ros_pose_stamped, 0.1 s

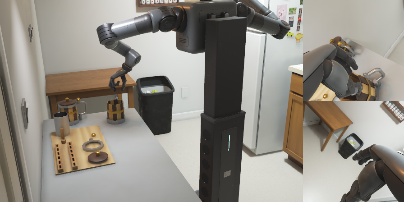R 375 -477 1343, 0 0 -100, 100 0 0, 96, tips 17 -13 122, 29 106 123, 6 107 125, -18 107 121. L 442 342 1008, 0 0 -100, -53 -85 0, 30, tips 17 -24 123, 26 -70 124, 6 -70 125, -13 -40 66. Base. Camera -1296 1072 1603, 82 -45 -34, -49 -87 -3
right_pose: {position: {x: 0.3752, y: -0.4766, z: 1.3427}, orientation: {x: -0.707, y: -0.707, z: 0.001, w: 0.000}}
right_gripper: {position: 0.0960}
right_thumb: {thumb_x: 0.0168, thumb_y: -0.0127, thumb_z: 0.1219}
right_index: {index_x: 0.0291, index_y: 0.1060, index_z: 0.1235}
right_middle: {middle_x: 0.0056, middle_y: 0.1070, middle_z: 0.1246}
right_ring: {ring_x: -0.0180, ring_y: 0.1068, ring_z: 0.1211}
left_pose: {position: {x: 0.4423, y: 0.3422, z: 1.0079}, orientation: {x: 0.961, y: -0.276, z: -0.001, w: 0.002}}
left_gripper: {position: 0.0302}
left_thumb: {thumb_x: 0.0170, thumb_y: -0.0237, thumb_z: 0.1234}
left_index: {index_x: 0.0257, index_y: -0.0704, index_z: 0.1245}
left_middle: {middle_x: 0.0056, middle_y: -0.0705, middle_z: 0.1247}
left_ring: {ring_x: -0.0131, ring_y: -0.0402, ring_z: 0.0663}
base: {forward: 0.0000, left: 0.0000, turn_left: 0.000}

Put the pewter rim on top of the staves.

right_pose: {position: {x: 0.3736, y: -0.4777, z: 1.3425}, orientation: {x: -0.707, y: -0.707, z: 0.000, w: 0.000}}
left_pose: {position: {x: 0.4326, y: 0.3626, z: 1.0217}, orientation: {x: 0.970, y: -0.242, z: 0.000, w: -0.001}}
left_gripper: {position: 0.0301}
left_thumb: {thumb_x: 0.0171, thumb_y: -0.0244, thumb_z: 0.1227}
left_index: {index_x: 0.0253, index_y: -0.0710, index_z: 0.1250}
left_middle: {middle_x: 0.0056, middle_y: -0.0707, middle_z: 0.1245}
left_ring: {ring_x: -0.0132, ring_y: -0.0402, ring_z: 0.0664}
base: {forward: -0.0001, left: 0.0000, turn_left: -0.001}
